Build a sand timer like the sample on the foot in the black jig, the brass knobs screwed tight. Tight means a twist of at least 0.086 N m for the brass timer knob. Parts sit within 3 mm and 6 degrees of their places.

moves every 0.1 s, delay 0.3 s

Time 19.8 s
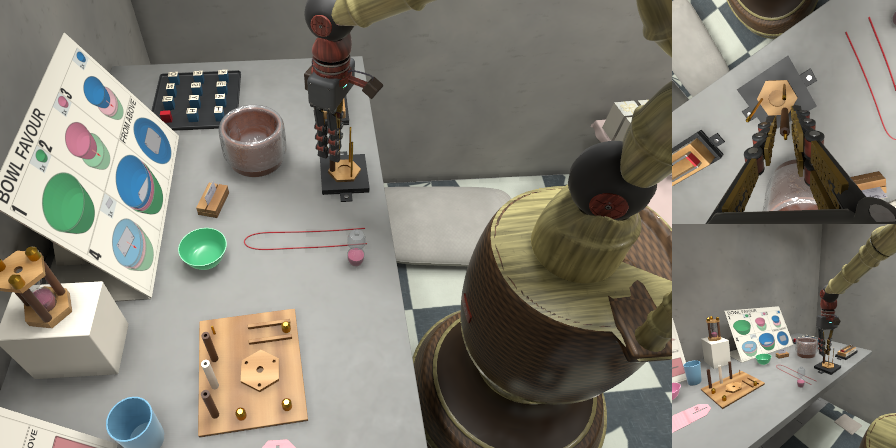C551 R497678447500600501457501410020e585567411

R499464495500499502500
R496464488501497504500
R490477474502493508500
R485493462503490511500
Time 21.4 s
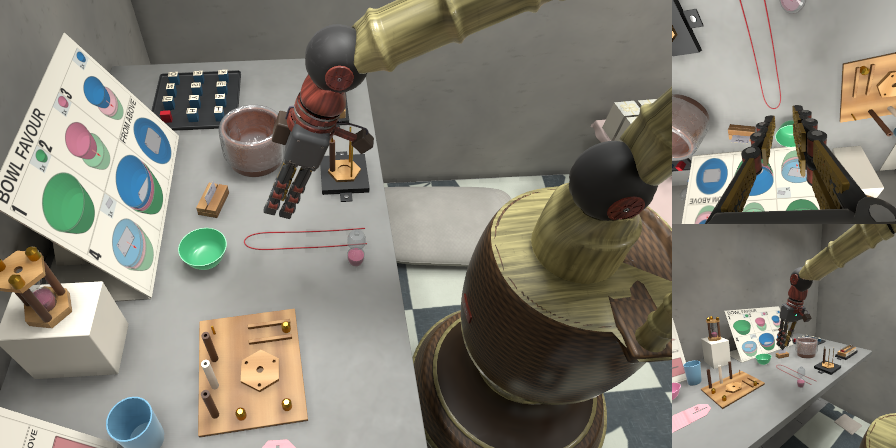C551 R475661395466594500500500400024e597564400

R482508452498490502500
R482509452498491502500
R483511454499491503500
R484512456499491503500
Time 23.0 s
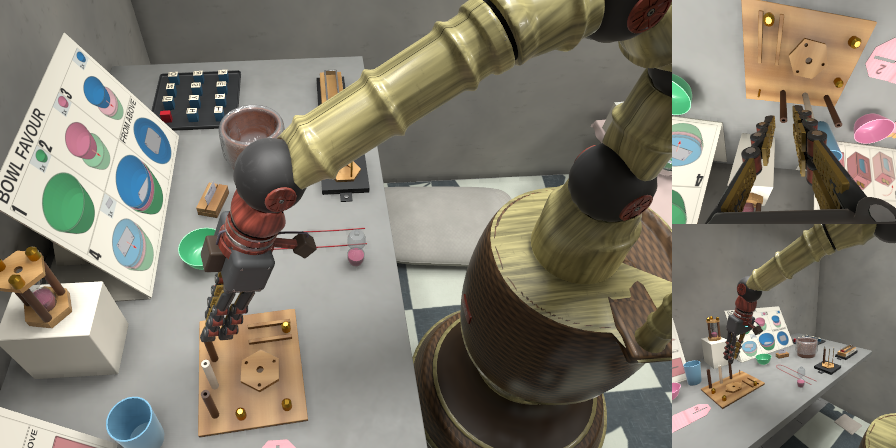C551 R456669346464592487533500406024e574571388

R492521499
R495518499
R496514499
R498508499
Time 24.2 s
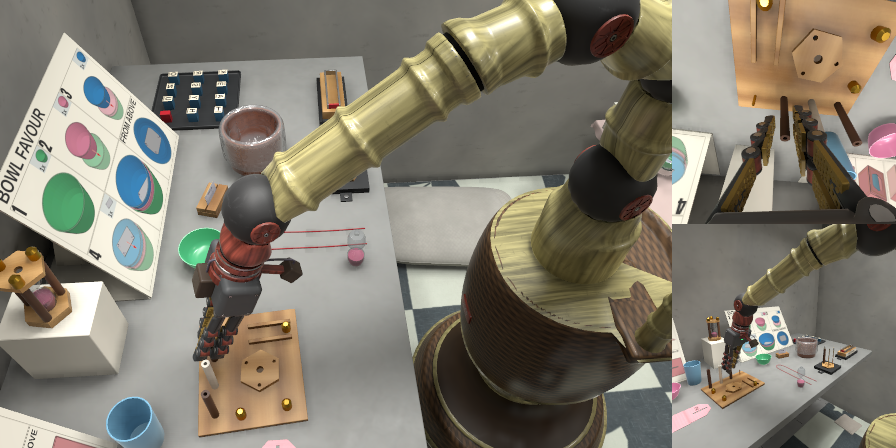C551 R451682345464592487533500406024e566576385

hold
hold
hold
hold
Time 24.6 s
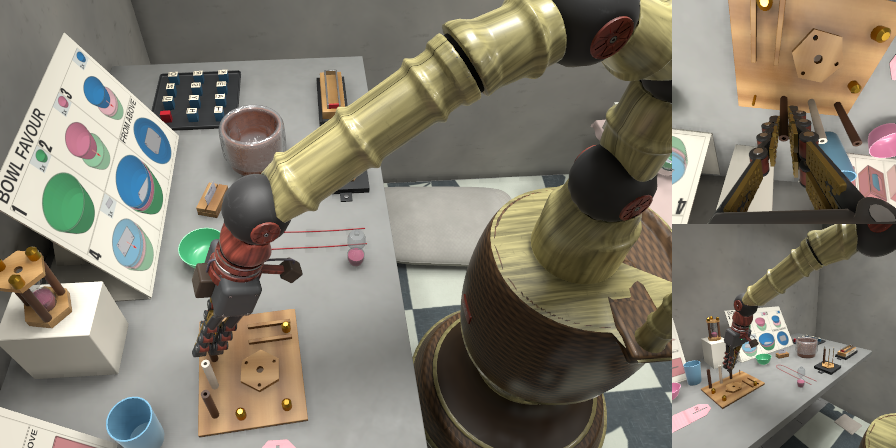C551 R451682345464592487533500406011e566577385

hold
hold
R501488501
R501475501
R501462501
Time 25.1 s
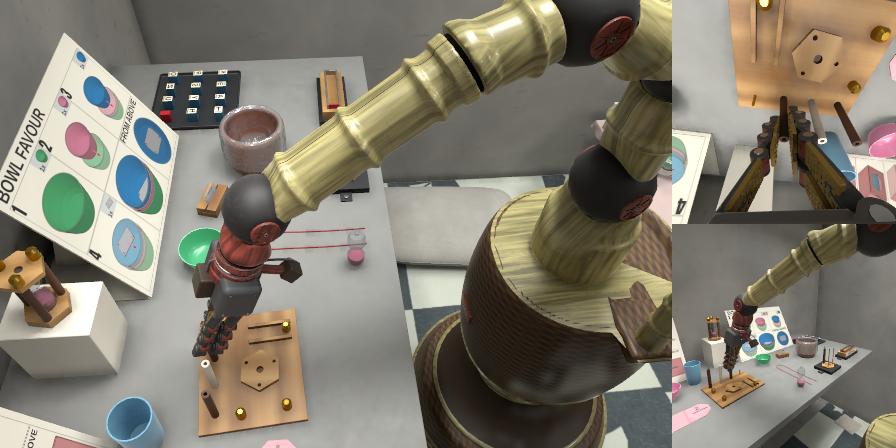C551 R451682345464592487533500406010e566577385

R501457501
R501451501
R502450504500501500500
R508455516500502500500
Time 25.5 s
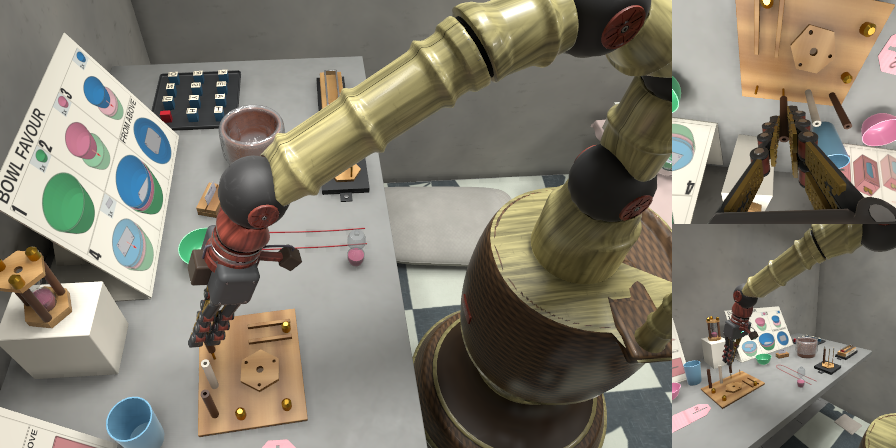C551 R451672345463592487533500406010e569574386

R514465529500504500500
R520480541500506500500
R524493547500508500500
R525501549500508499500
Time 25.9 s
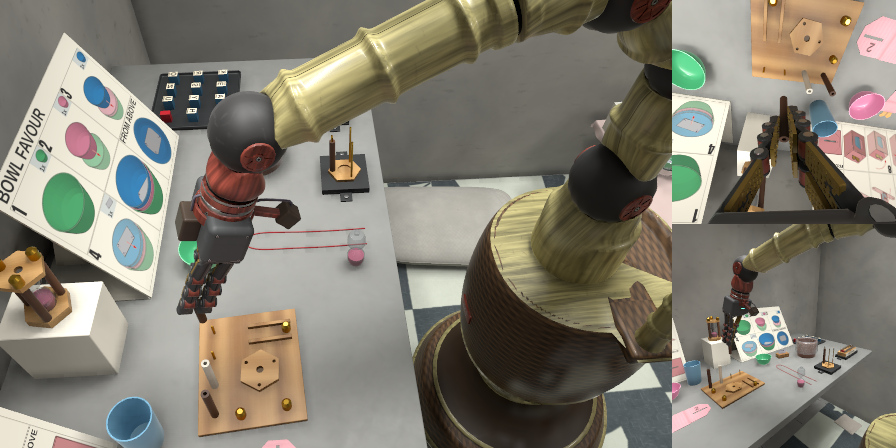C551 R453649349463592488531500405010e578566390

R525502550501508499500
R524502550501509499500
R524501550501510500500
R525501550501511500500
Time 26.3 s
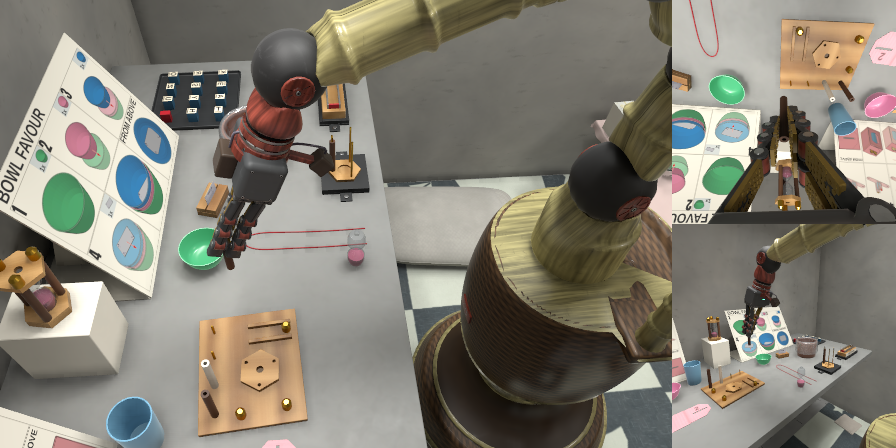C551 R462645366462592491522499402010e589563396

R525502550500511499500
R525502550500511499500
R525502551501511499500
R525502551501512499500
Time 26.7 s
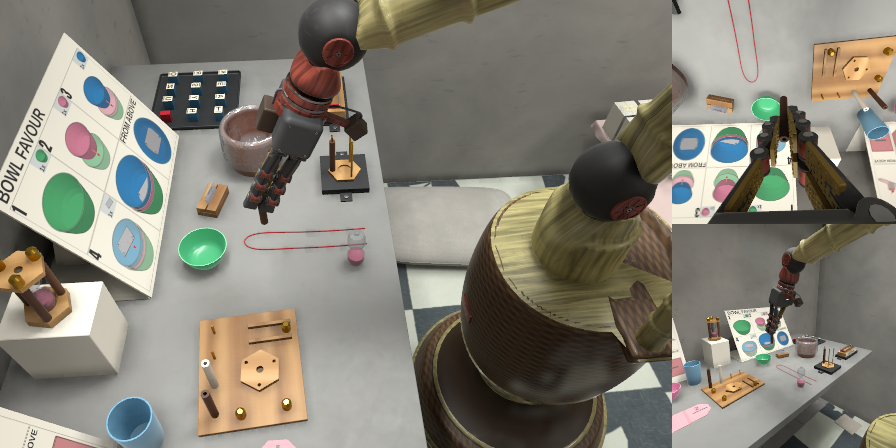C551 R474645390460592497505499400010e605561400

R525502550501512499500
R525502550501512499500
R525503550501512499500
R525503550501513499500
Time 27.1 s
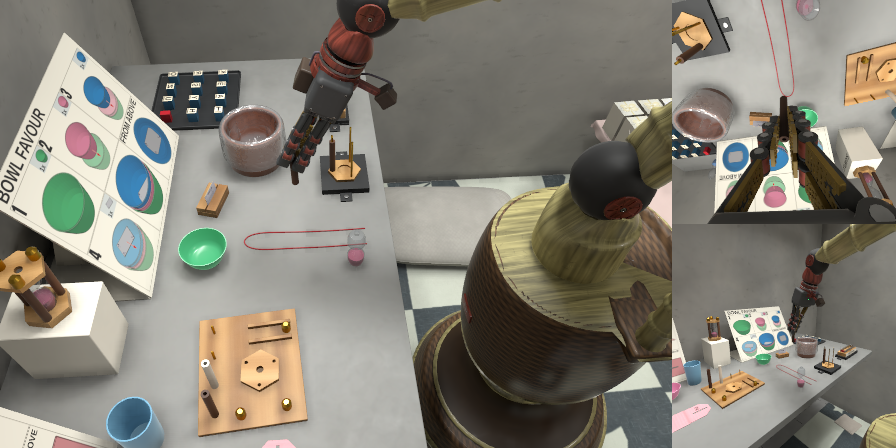C551 R484645409461592502491499400010e613561401

R525504551501513500500
R525504550501513500500
R524504548502513499500
R519503538502511499500
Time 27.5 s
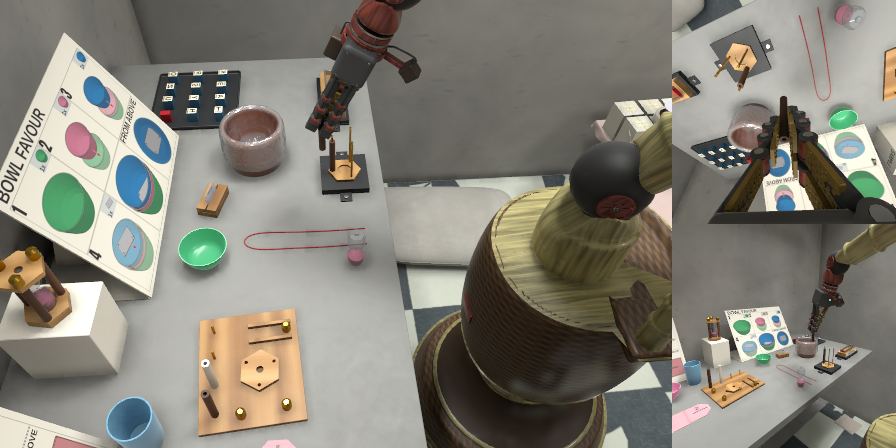C551 R496646433462592510471498404010e620561398

R513503527501508499500
R507502514
hold
hold
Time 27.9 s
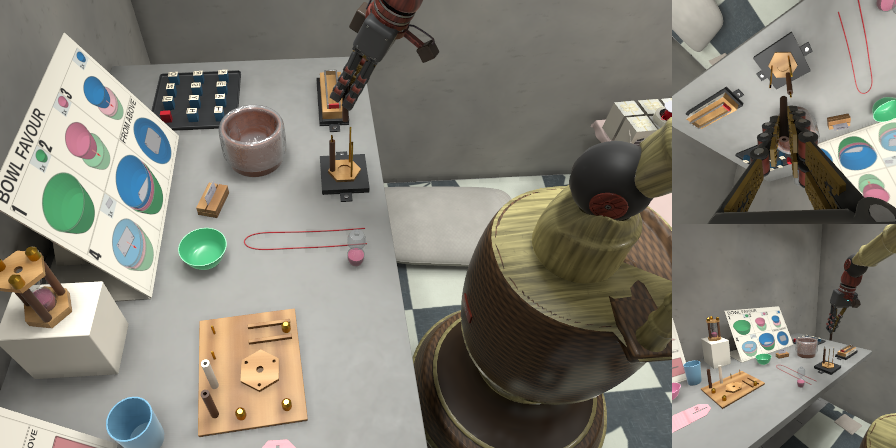C551 R506647451465592516456499410010e621562396

R501501500
hold
hold
hold
